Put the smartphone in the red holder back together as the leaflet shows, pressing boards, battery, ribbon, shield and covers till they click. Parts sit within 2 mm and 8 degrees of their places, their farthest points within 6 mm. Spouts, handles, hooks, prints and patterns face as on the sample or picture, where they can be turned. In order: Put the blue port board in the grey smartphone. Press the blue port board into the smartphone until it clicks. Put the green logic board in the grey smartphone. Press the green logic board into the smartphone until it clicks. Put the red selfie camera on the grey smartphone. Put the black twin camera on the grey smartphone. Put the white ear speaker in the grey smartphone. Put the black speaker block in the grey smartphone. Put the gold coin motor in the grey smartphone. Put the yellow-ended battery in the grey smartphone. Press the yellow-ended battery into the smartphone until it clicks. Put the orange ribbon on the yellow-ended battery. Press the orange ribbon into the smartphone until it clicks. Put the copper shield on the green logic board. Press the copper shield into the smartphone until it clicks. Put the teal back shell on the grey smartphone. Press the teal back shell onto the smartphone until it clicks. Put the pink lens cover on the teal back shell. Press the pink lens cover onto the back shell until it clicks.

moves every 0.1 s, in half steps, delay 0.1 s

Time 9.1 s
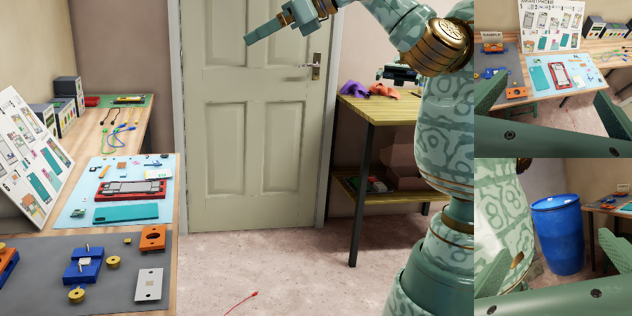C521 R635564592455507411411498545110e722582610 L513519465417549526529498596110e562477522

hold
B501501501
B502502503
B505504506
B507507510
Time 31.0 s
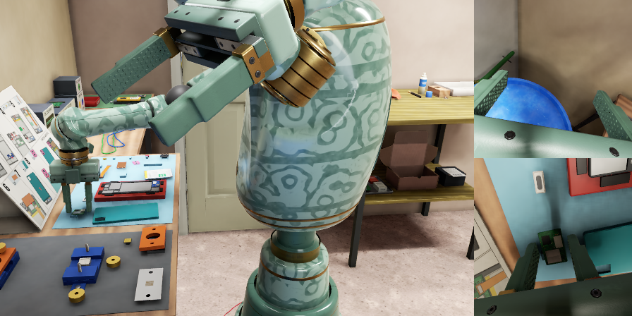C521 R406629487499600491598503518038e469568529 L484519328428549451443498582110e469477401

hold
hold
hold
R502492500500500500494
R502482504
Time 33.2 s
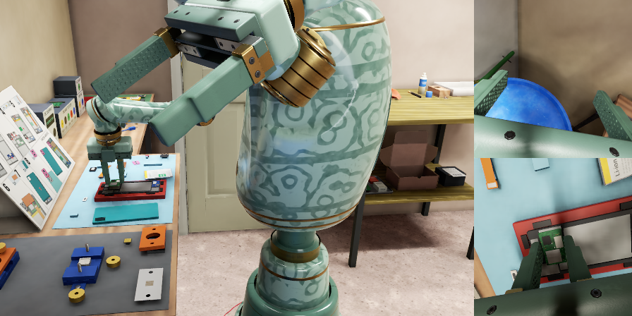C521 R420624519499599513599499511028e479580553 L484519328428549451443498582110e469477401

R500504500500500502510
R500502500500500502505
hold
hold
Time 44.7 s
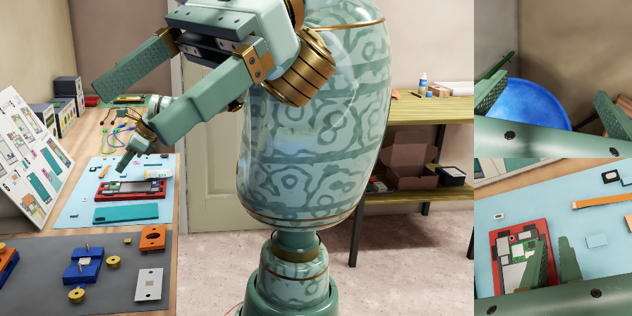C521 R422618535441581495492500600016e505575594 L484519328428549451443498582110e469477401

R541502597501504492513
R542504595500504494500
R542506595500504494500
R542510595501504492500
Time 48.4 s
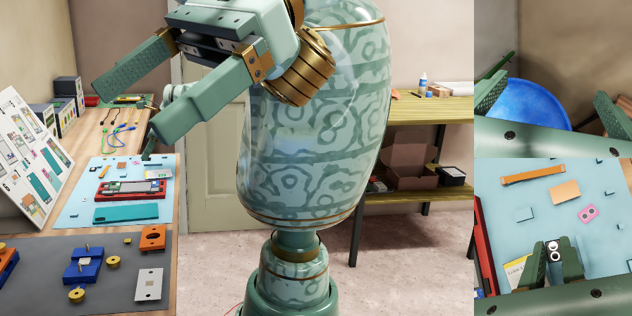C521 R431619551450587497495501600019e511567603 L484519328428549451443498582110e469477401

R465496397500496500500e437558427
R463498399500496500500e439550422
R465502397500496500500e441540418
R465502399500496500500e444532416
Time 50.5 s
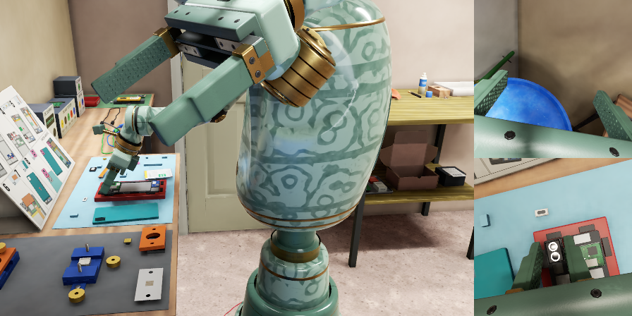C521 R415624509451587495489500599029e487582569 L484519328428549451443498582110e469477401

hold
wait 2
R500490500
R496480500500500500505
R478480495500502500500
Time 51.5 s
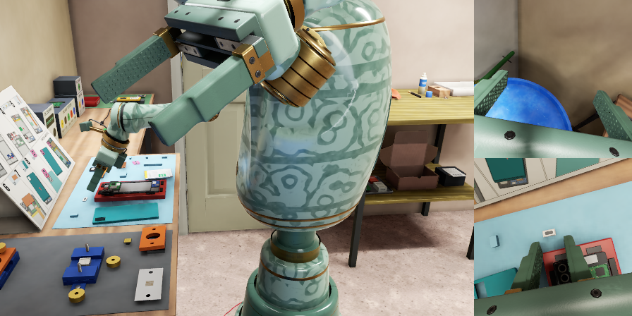C521 R406622506451587496492500600029e482580564 L484519328428549451443498582110e469477401

R468520492
R484512497
R496504498
hold
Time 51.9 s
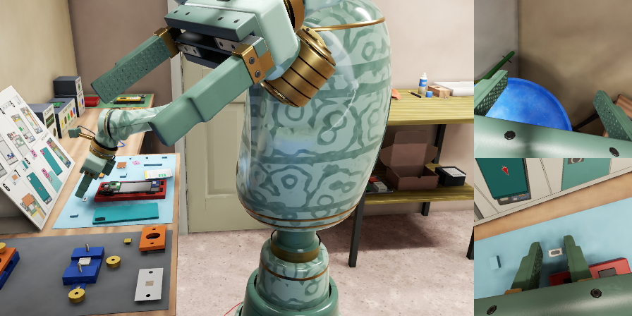C521 R400625505450587497494500600029e479579558 L484519328428549451443498582110e469477401

hold
R502510500
R502522500
R502518500
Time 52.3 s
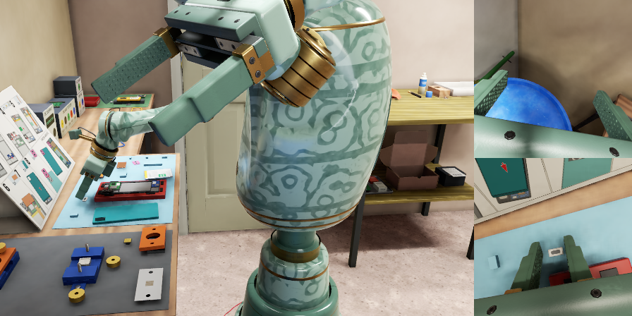C521 R401627505450587497494500600029e479579558 L484519328428549451443498582110e469477401

R502508500
hold
hold
R500498500498502500486
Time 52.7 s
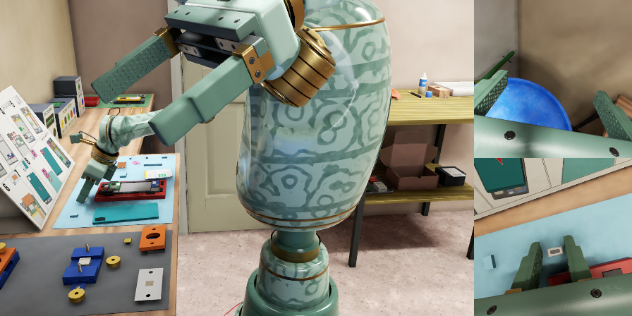C521 R401629504450587497494500600029e480579558 L484519328428549451443498582110e469477401

hold
R500500500500500500500
hold
R502498500500500500494
hold
R500500502
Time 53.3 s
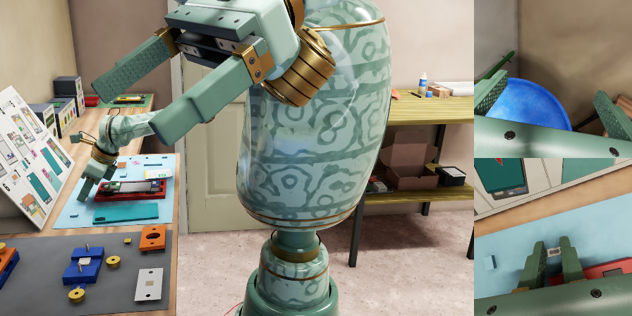C521 R401629504450587497495500600019e480579558 L484519328428549451443498582110e469477401

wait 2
R500492500
R504482502
R513470515500498500500
R526464530500496500500
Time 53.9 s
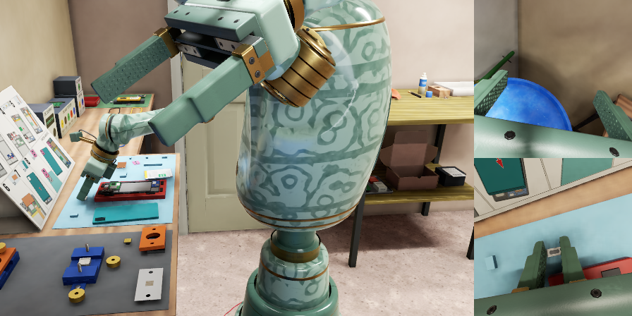C521 R401627505450587497495500600019e480579558 L484519328428549451443498582110e469477401

R539468545500494500500
R544478553500492498500
R539494547500494498500
R530506534500496500500
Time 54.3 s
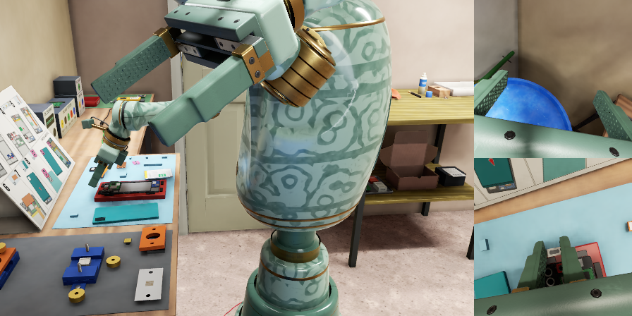C521 R408621513450587495491501600019e484579570 L484519328428549451443498582110e469477401

R517508517
hold
R500500500
hold
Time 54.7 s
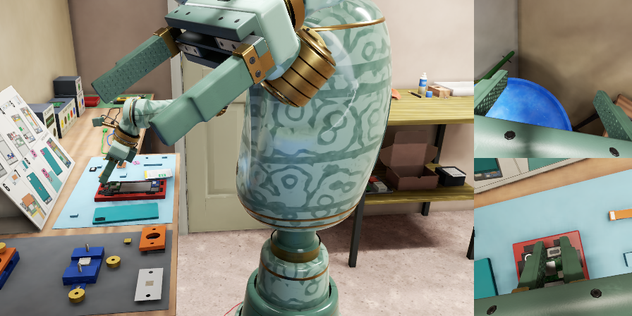C521 R412622518450586494489501599019e488579575 L484519328428549451443498582110e469477401

hold
R500506502
R500510502
R502510500
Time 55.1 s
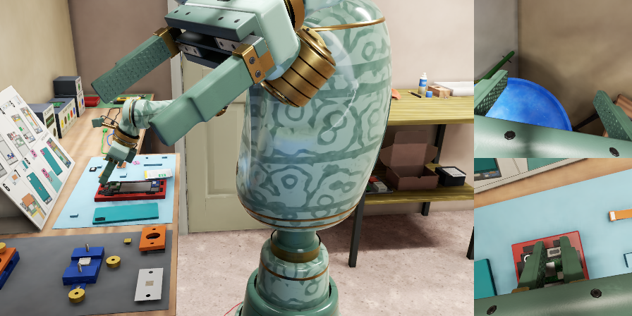C521 R412623518450587494489501599019e488579575 L484519328428549451443498582110e469477401

R502504498500498500510
R500502500500498500505
hold
hold
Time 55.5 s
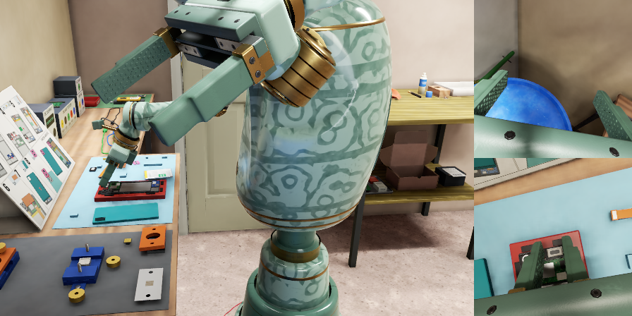C521 R412624518450587494488500599024e488579575 L484519328428549451443498582110e469477401

hold
hold
hold
R502492500
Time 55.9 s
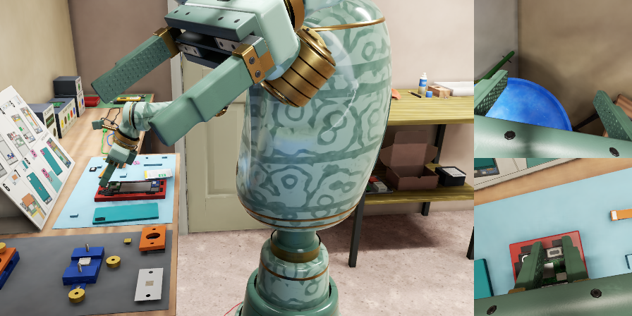C521 R412624518450587494488500599024e488579575 L484519328428549451443498582110e469477401

R500484504e500500498
R486482523
R473486548500502500511
R457490573
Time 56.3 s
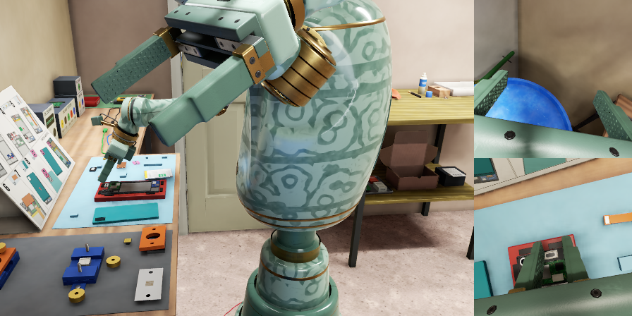C521 R410621521450587494488500599024e488578576 L484519327428549451443498582110e469477401

R450498587
R446502592
R448508593
R452512585
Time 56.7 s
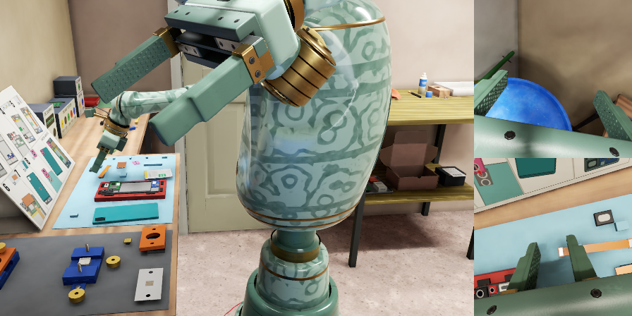C521 R399621539451587494489501599035e488573582 L484519328428549451443498582110e469477401

R459516575
R468516558
R477514541
R489508521
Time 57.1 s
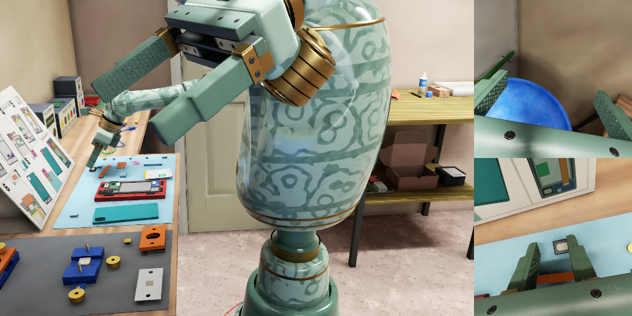C521 R391625555451587494489501599035e486570584 L484519328428549451443498582110e469477401

R497502508
hold
hold
hold
hold
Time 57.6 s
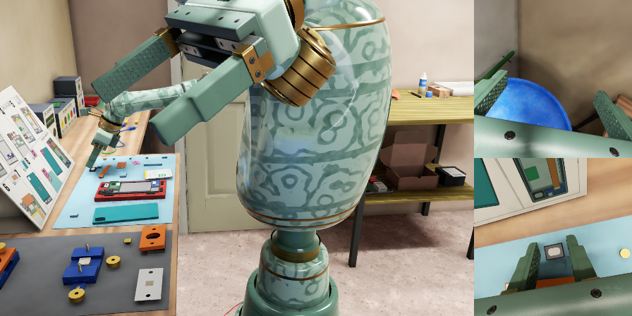C521 R390625556450587494489500599035e486570584 L484519328428549451443498582110e469477401

R500512498
R502522496
R502518496
R502508500
hold
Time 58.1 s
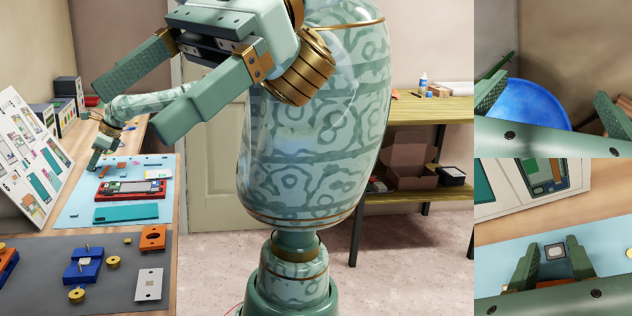C521 R390629555450587494489500599035e486571583 L484519328428549451443498582110e469477401

hold
R500498500500500500486
hold
hold
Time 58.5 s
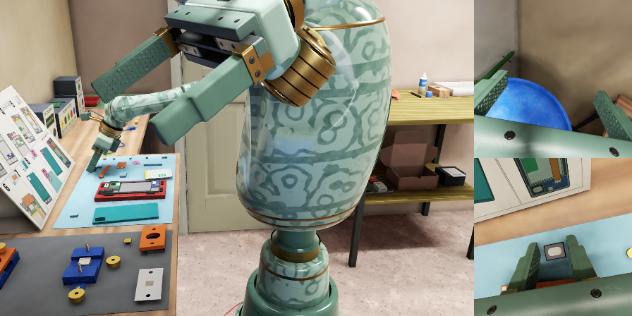C521 R390629555450587494489500599030e486571583 L484519328428549451443498582110e469477401

R502500500
hold
R500500500500500500494
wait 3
R502486500
R504476498
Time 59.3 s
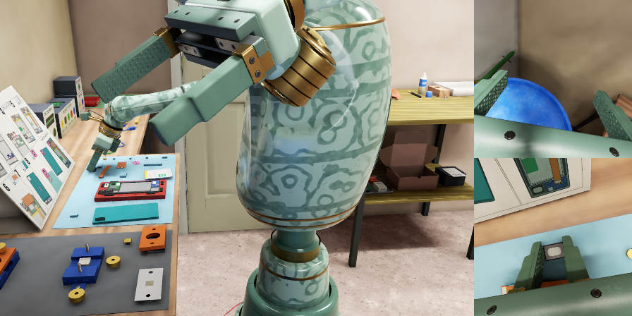C521 R390628555450587494489500599025e486570583 L484519328428549451443498582110e469477401

R521472487
R540476471
R559482456
R572484447e531516516
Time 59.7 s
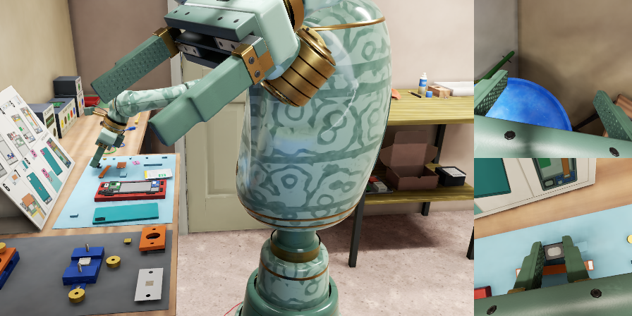C521 R396623551450586494489500599025e488570586 L484519328428549451443498582110e469477401

R578486441
R578488441
R580490441
R580494441
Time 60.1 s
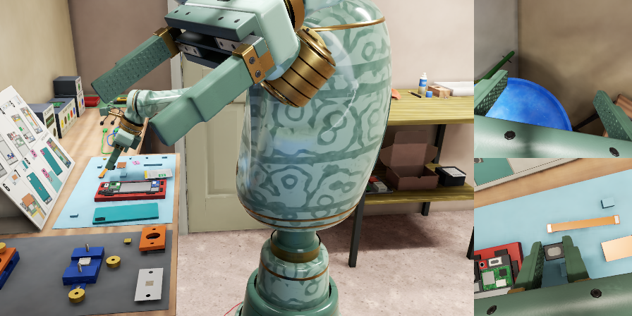C521 R412620539450586494489500599025e495573589 L484519328428549451443498582110e469477401

R580496441
R580498441
R578500441
R578504441e520534475
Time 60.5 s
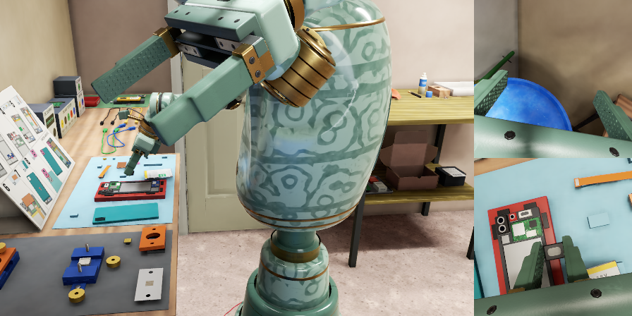C521 R429620527450586494489500599025e499577588 L484519328428549451443498582110e469477401

R572506447
R565506452
R551508461
R536510472
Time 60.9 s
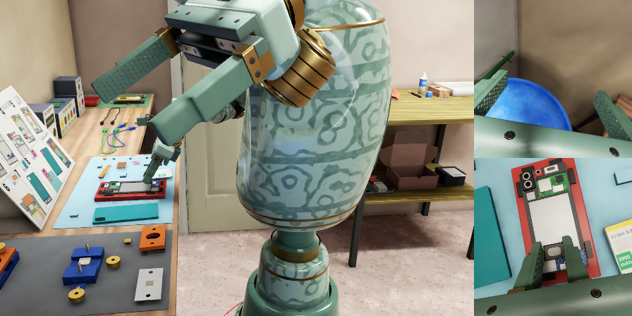C521 R444621515450586494489500599025e504585582 L484519328428549451443498582110e469477401

R519506485
R506502496
R502502500500498498500
hold
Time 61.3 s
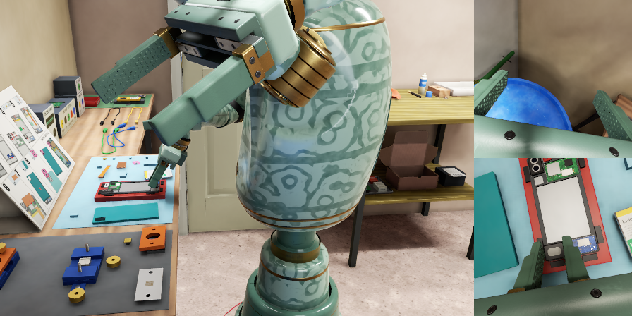C521 R447622513450587494489500599025e505586581 L484519328428549451443498582110e469477401

R500500500500500500500
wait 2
R500504502
R500510502
R500510502
